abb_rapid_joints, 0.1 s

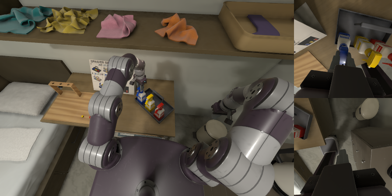R joints 33 -7 57 91 0 37 -33, 334 -362 292, 1 0 -100, 1 -100 0, 0. L joints -8 53 13 68 -1 47 -31, 561 122 220, -1 1 -100, -64 -77 0, 22. Torso joints 833. Base. Camera 13 7 916, 55 6 -84, 11 -99 0
T_ROB_R: MoveAbsJ [32.5,-6.6,57.3,91.3,0.3,37.5,-33.3], vmax, fine, tool0;
T_ROB_R: g_MoveTo 0.0;
T_ROB_L: MoveAbsJ [-7.8,53.0,12.8,67.8,-0.8,47.0,-31.3], vmax, fine, tool0;
T_ROB_L: g_MoveTo 21.9;
Set_torso [833.2];
Set_base [0.0,0.0,0.0];

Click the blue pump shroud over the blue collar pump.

T_ROB_R: g_MoveTo 0.2;
T_ROB_L: MoveAbsJ [-7.7,53.0,13.3,68.2,-0.4,45.7,-31.6], vmax, fine, tool0;
T_ROB_L: g_MoveTo 0.0;
Set_base [0.0,-0.1,0.0];
